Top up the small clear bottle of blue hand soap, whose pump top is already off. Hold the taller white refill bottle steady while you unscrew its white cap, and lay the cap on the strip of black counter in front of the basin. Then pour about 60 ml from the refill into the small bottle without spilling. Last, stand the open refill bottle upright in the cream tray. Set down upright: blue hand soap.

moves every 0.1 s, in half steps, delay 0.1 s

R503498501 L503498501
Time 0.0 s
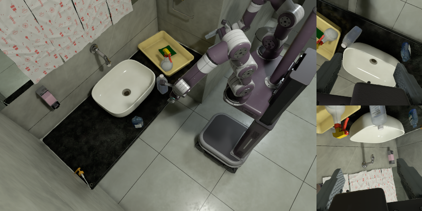C561 R562769511414549491511501401094e627675502 L507761412487590541447529420094e563661401

R503504501 L503504501
R502516499e500518500 L502516499e500516500
R500530500e501532497 L502530499e502534499
R500544500e498544501 L503542501e500544500
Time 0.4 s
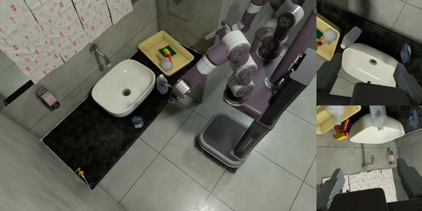C561 R562771511414549491511501401094e627676502 L507763412487590541447529420094e563662400

R503550501e494550505 L501550502e495544498
R503548501e496548504 L501550502e495544498
R503544501e500546500 L502544499e497544499
R502540499e502542499 L502538499e503540501
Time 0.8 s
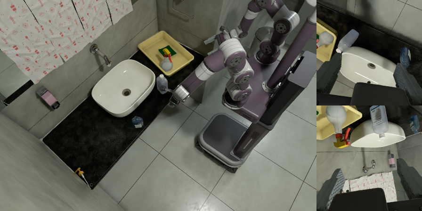C561 R562783511414549491511501401094e626687503 L507775412487590541447529420094e562672400

R502540499e500542500 L502538499e503542501
R502540499e500542500 L503540501e503542501
R503538501e504540498 L503538501e503542501
R503528501e509532491 L503528501e508538503
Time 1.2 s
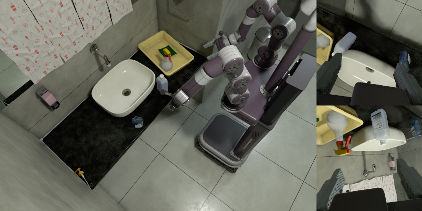C561 R562792511414549491511501401094e626696503 L507784412487590541447529420094e562681400

L502512499e508522503
R502502499
hold
hold
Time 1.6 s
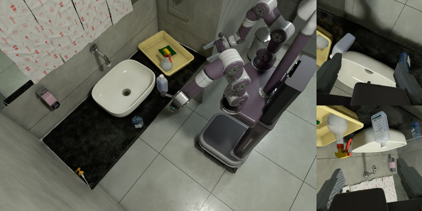C561 R562794511414549491511501401094e628700501 L507786412487590541447529420094e564686401

hold
R496494504494506496500 L503500496495508503500
R488486508487516493496 L504500491486520507500
R479478511479524490500 L504500487477532512500
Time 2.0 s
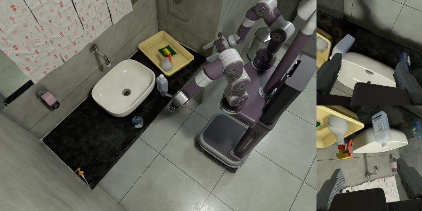C561 R561794512414551492508498400094e627699501 L507786412487591539443526422094e563686401

R471472514473532487497 L504500482471542514500
R462466519467542483500 L504502482466552517500
R458464519460550482496 L504504482462558519500
R455464518456556484500 L500504487463562521500
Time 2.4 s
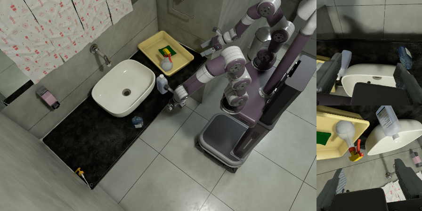C561 R555789514418558501485480403087e628694495 L508787409487596526422506438094e566685403

R454466516457560486497 L496506491465562520500
R454470512457562490500 L491508496467564519500
R455474505456562493496 L489510501467566519500
R456480502457562495500 L488512508470566520500
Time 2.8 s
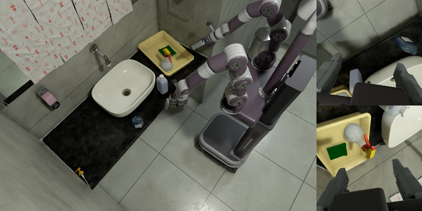C561 R544781518429569515440453435076e627689491 L506789406479597506403479489094e569684406

R457484499458562496497 L487514515471566519500
R459488494459562498500 L486514521473566518500
R461492488460562500497e483534488 L484518526474566520500e496500504
R462496486460562500500 L483520533477566521500
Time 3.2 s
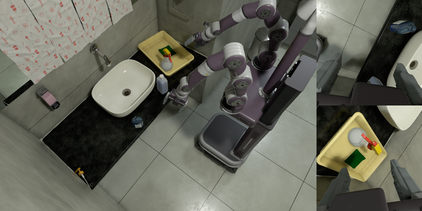C561 R534778517440577523420442486070e622691489 L503792410466594500415469542094e568685408

R463500480460562500496 L483524538477566521500
R464506478462560501500 L484526544479564521500
R467510474465558502497 L487526549481562521500
R470512471465560502500 L491530554482562522500
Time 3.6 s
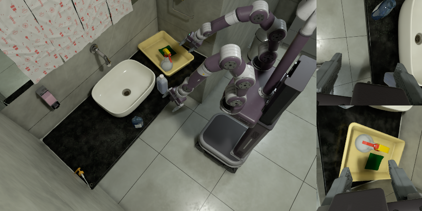C561 R526779513451584524426445539063e615696487 L498798418453588506451469581094e566689410

R468516467462562501496 L493534562485566523500
R467522461462564499500 L493540571486568525500
R467528456462564499497 L491546576488568526500
R469532451463564498500 L495548579490568530500e440542519
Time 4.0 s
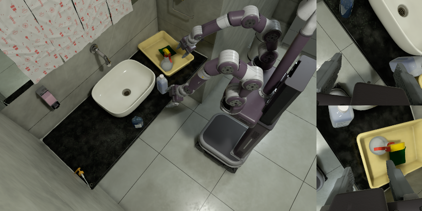C561 R518784505462590521455462581056e604702486 L496806432444580521502476597094e566700412

R471536447462564496497e469520496 L500550585493568530500e419540525
R474540444463562494500e446546491 L504554588496568531500e418556528
R477544445466560490500e470536495 L505558591498568532500e432574525
R480540447470554490500e475524495 L510556587500562531500e446580522
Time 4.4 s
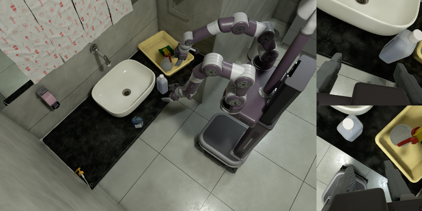C561 R512792494473596511498488599053e593709484 L496818451445570546553487584094e551709417

R487532455475544490497 L513546576503552528500
R490526467480532492500 L513536556504540522500
R494518479487522496500e483532497 L511526539505528515500
R498508487493512499500 L506514521502514508500
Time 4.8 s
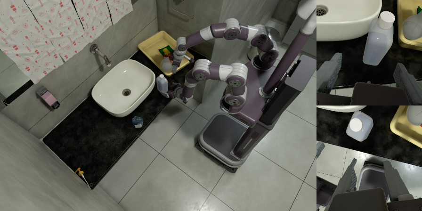C561 R508799485481598502528504596050e584717482 L498827466453559566581499559094e542724422

L504504507
L500496500501500502500
hold
L502500499
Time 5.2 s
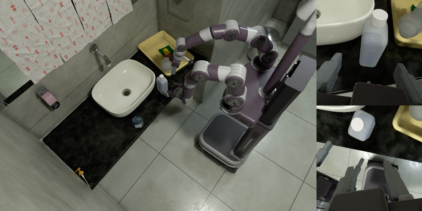C561 R508800484481598501531505595050e584719482 L499828467454557568583500556094e541728422

hold
hold
R505496502
hold
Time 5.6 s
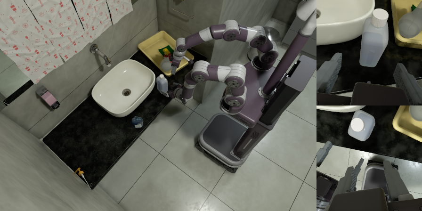C561 R508800484481598501531505595050e584719482 L499829467454557568583500556094e541728422

R504498500
hold
hold
R503498501496520500500 L493508517500500500495
R503498501491542500500 L486520534500500500491
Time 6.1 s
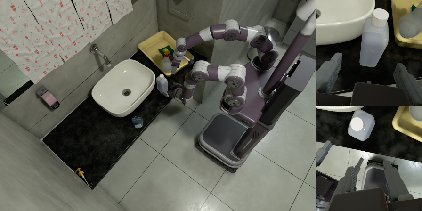C561 R508800484481598501533506594050e584719482 L498829467454557568583500556094e541728422

R503498501489558501500 L479530548500498500500
R503498501488566499500 L476534555500498500495
R503498501487572500500 L478534549500498500500
R502498499485578501500 L479528539
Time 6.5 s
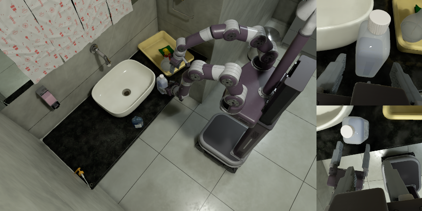C561 R508800484481598500570513570050e584719482 L493836478454557567582500557080e538735429

R504498498484584499500 L481526534
R504496500484588499500 L480524532
R503498501482592500500 L481522530
R503498501482594500500 L486518525500498500491
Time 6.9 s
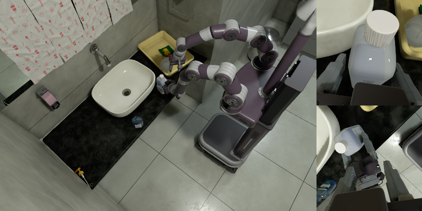C561 R508800484481598500596518522050e584719482 L489841485453557567582500557080e536742435

R503498501482592500500 L494508514
R504498500484590499500 L500502504
R504498500485586501500 L502498499500500500491
R502498499485582501500 L502496499
